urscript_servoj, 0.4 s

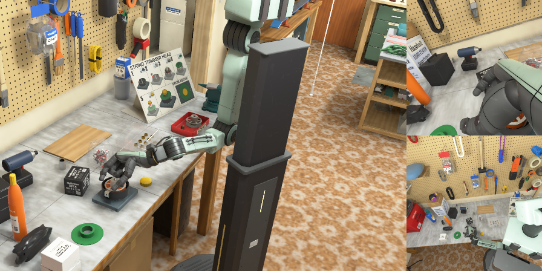R joints -106 -3 110 -46 -68 117, 68 552 136, -13 77 -63, 98 17 1, 34, tips 20 20 149, 20 92 150, 8 53 90, -13 48 80. Torso joints 840. Base. Camera -1136 1157 1128, 66 -56 -50, -60 -80 10
servoj([-1.8560, -0.0440, 1.9209, -0.8102, -1.1832, 2.0344])
rq_move(181)
set_thumb([0.020, 0.020, 0.149])
set_index([0.020, 0.092, 0.150])
set_middle([0.008, 0.053, 0.090])
set_ring([-0.013, 0.048, 0.080])
set_torso([0.840])
set_base([0.000, 0.000, 0.0000])

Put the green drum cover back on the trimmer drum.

servoj([-1.8644, 0.0650, 1.6670, -0.7940, -0.9592, 2.0680])
rq_move(162)
set_thumb([0.020, 0.013, 0.149])
set_index([0.020, 0.099, 0.150])
set_middle([0.008, 0.053, 0.089])
set_base([0.000, 0.000, -0.0003])
